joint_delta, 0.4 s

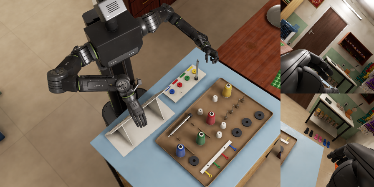R joints 130 37 -115 108 85 -67 72, 535 -118 427, 0 0 -100, 100 0 0, 81, tips 13 -10 103, 18 89 104, 3 90 105, -11 90 102, -24 88 86. L joints -50 38 33 96 0 43 132, 330 466 207, 67 -75 1, -74 -66 -15, 23, tips 13 -21 105, 20 -57 105, 5 -57 105, -9 -33 55, -18 -33 50. Torso joints 772. Base. Camera 1224 -348 1763, -50 19 -84, 50 86 -11

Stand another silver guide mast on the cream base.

L620473413527819124093501t500500499i500500500m500500500r500500500l501500499 B500500500
